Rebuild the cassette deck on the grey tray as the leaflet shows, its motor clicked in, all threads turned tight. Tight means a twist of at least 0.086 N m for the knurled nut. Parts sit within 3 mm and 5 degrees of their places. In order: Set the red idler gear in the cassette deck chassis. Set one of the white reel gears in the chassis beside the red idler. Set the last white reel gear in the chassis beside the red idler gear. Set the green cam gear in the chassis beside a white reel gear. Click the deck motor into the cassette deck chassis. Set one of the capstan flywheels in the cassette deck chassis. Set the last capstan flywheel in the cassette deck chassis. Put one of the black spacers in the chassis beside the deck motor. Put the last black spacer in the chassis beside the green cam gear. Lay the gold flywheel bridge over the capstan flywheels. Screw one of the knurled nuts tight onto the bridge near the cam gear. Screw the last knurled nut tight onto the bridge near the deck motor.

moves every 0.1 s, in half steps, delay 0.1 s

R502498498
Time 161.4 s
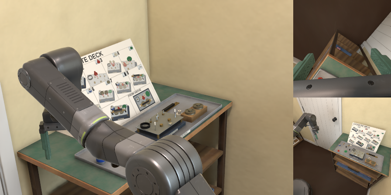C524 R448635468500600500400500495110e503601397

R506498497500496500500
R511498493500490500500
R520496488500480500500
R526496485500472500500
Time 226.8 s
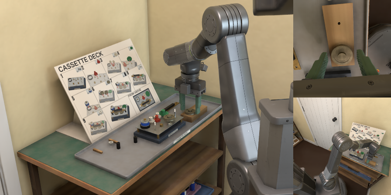C524 R534677610500600500580499440056e550571532

hold
hold
R502498498502500500479
hold
R500498498
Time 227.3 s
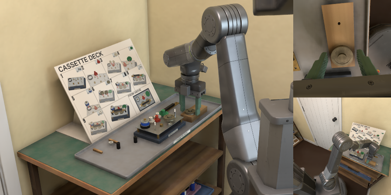C524 R534677610500600501580500440056e550571532

hold
hold
hold
R502496498
R502486498500500500493
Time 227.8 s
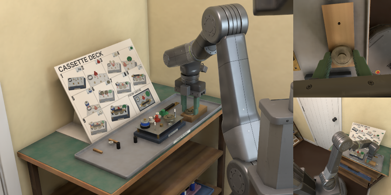C524 R533677610500600501580500440041e550571532

R500470498500500500504
R500458498
R500450498
R496438494
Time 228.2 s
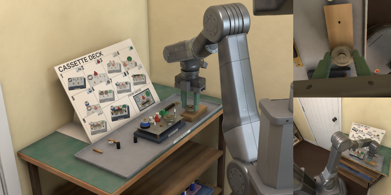C524 R533670610501600501580500440041e551570528

R489428485
R468444460
R445468437
R436486427
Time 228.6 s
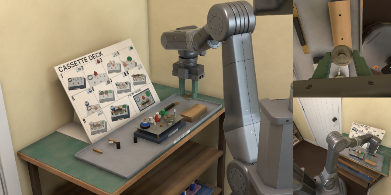C524 R528658604501600501580500440041e552567519

R434494424
R434498422
R434502424
R441512433
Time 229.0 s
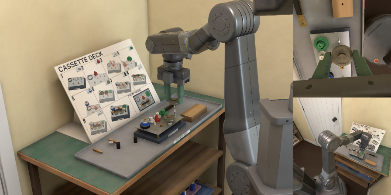C524 R514657588501600501580500440041e552565510

R453524443498500502500
R472530466
R491532487
R500520498
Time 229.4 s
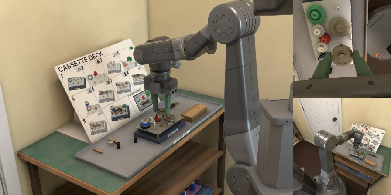C524 R505663578500600500580500440041e551565509

hold
hold
R502506500502500500500
R500512500
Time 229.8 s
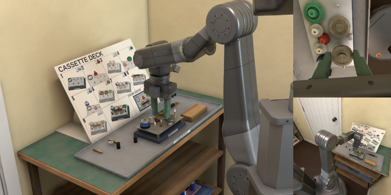C524 R505665578500600500580500440041e550565509

R500512500
R502510498
R502514498
R502518500
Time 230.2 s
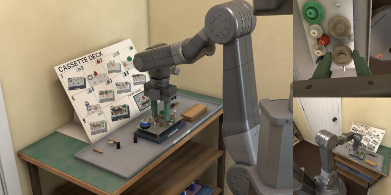C524 R505668578500600501580500440041e549565510

R502520500
R502520500
R500512498
hold
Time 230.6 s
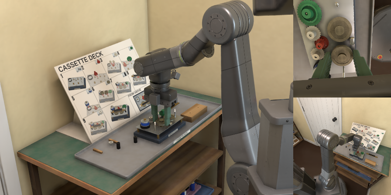C524 R505672579500600501580500440041e548566512

hold
R502500498500500500510
R502500498500500500507
hold
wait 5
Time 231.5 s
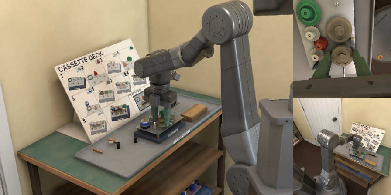C524 R505672578500600501580500440047e548566511

R500498500
R500490500
R502482500
R502474500
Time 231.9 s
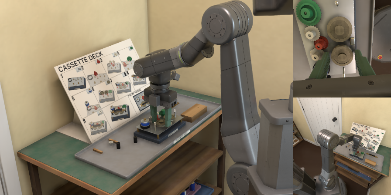C524 R505671578500600501580500440048e548565511

R498470498500502500479
R486462491500508500500
R473458483500518500500
R457470474500526500500
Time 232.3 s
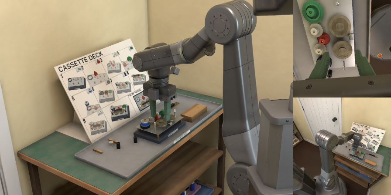C524 R503664577501600501577500437029e550565508

R446488469500532500500
R442504467500536502500
R442510467500536502500
R442514467500534500500
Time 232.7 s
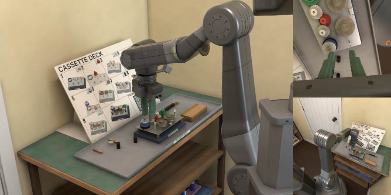C524 R491662571500600501559501420027e546565507

R442518467498534500500
R442522467498536502500
R444524467500536502500
R446524467500534502500
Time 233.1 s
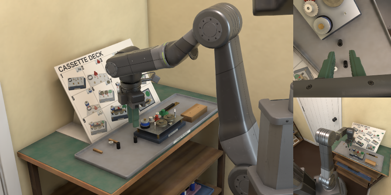C524 R478666564501600500536500407027e538567508

R450522469500530502500
R463516478500524502500
R477510485498516500500
R490502491
